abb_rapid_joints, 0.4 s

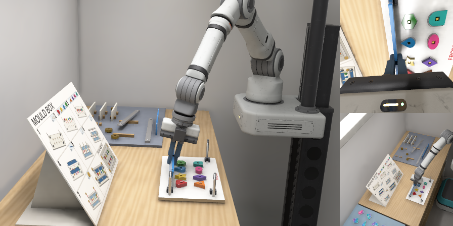R joints -58 50 87 -15 38 -20, 428 518 58, 19 0 -98, -98 0 -19, 6. Torso joints 586. Base. Camera 431 1720 537, 1 -96 -27, -100 -2 4
MoveAbsJ [-57.9,50.3,86.9,-15.5,37.8,-20.1], vmax, fine, tool0;
g_MoveTo 5.8;
Set_torso [586.1];
Set_base [0.0,0.0,0.0];

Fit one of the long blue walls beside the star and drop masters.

MoveAbsJ [-57.9,51.1,86.3,-15.6,37.6,-20.0], vmax, fine, tool0;
g_MoveTo 0.0;
Set_base [0.2,0.0,0.0];
